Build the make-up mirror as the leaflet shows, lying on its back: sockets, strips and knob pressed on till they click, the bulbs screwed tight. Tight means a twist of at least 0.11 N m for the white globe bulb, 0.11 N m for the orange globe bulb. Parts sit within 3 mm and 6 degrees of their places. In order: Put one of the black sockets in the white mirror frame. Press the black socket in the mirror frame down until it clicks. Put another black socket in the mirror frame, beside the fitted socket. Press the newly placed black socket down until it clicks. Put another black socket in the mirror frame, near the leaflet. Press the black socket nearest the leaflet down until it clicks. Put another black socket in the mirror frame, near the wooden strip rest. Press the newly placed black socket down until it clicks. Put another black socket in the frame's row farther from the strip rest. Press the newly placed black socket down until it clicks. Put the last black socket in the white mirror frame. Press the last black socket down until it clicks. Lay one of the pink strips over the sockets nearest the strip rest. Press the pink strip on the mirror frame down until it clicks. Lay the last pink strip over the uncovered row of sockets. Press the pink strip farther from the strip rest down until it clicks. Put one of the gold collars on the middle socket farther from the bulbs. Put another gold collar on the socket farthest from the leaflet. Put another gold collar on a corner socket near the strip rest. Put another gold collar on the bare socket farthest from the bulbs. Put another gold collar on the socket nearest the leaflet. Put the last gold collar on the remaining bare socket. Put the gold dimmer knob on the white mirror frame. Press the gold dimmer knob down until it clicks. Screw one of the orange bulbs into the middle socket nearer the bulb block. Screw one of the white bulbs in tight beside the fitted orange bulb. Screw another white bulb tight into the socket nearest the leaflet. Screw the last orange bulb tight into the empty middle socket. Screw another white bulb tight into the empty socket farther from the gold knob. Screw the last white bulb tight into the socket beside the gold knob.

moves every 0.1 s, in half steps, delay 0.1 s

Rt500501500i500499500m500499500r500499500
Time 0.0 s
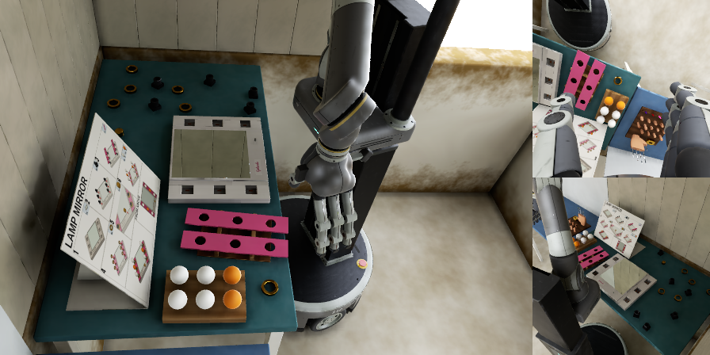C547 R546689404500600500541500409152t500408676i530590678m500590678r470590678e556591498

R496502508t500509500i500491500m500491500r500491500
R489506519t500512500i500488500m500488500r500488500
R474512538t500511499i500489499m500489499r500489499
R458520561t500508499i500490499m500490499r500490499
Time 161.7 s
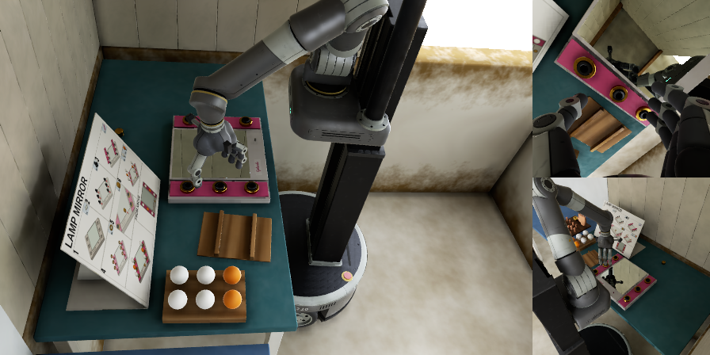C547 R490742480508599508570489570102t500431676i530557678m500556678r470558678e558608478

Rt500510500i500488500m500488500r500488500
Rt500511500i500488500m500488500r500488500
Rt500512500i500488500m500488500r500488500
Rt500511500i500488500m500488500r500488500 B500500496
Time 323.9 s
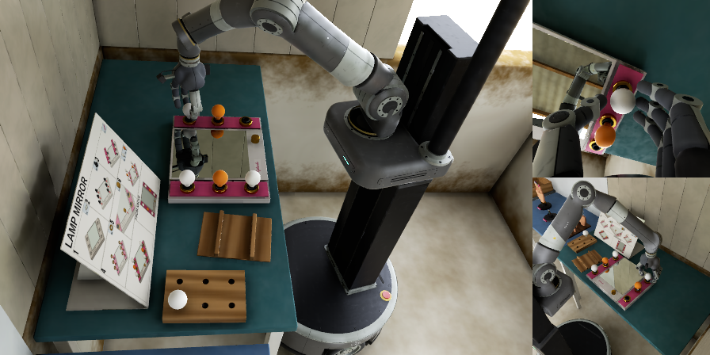C547 R463746550500600500448499585049t500463676i530534678m500535678r470534678e519620491

R500498502500388500500
R502500502500388498500
R500500502500388498500
R500500504500390500500
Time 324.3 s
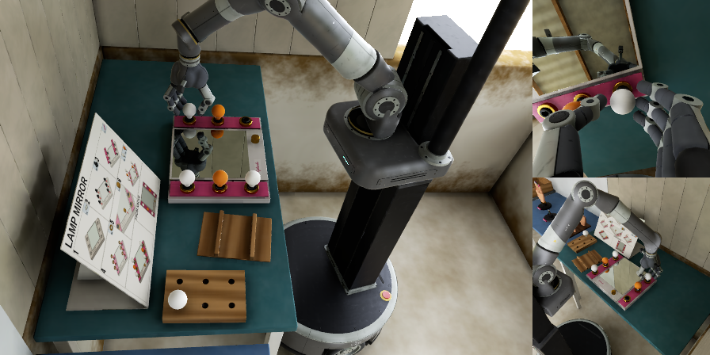C547 R463746550500600500401500514049t500463676i530534678m500535678r470534678e523615501

R500500504500388500500
R500500502498388500500
R498500502498388500500e511492538
R498500502500388500500
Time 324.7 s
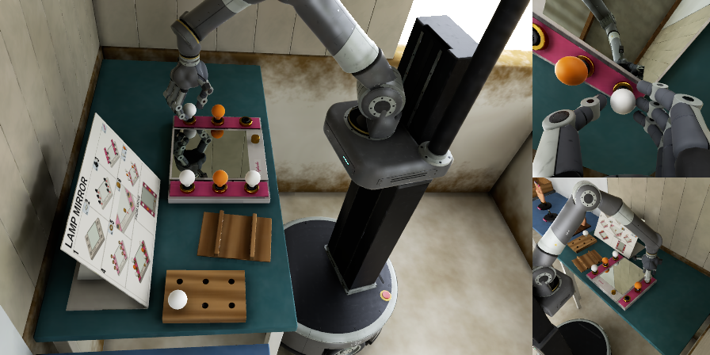C547 R463746551500600500426500433049t500463676i530534678m500535678r470534678e527612512

R498500498500388500500m500499500
R500498500500388500500
R498498502500388500500t500505500i500496500m500496500r500496500
R498500498500388500500t500506500i500495500m500500501r500495500
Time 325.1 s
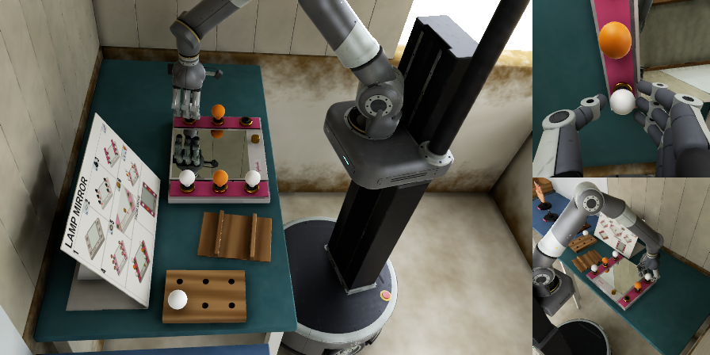C547 R463746551500600500504500400049t500463676i530534678m500535678r470534678e529611521

R498502498500396500500m500501500r500495500
R498500500500434500500t500503499i500499500m500498500r500499500
R500500500500480500500t500511497i500495499m500492499r500495499
R500500500500530500500t500518494i500491498m500487498r500491498e502500504
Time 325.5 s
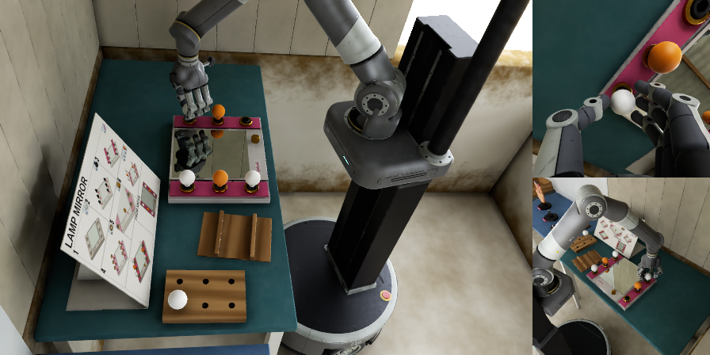C547 R462746551500600500569500427044t500468676i530530678m500535678r470530678e532611528

R502500500500566500500t500520493i500490497m500486497r500490497
R502500500500586500500t500515495i500494498m500487497r500494498
R502500498500598500500t500510497i500499500m500488497r500499500
R502500496500606500500t500505499i500503501m500490498r500503501
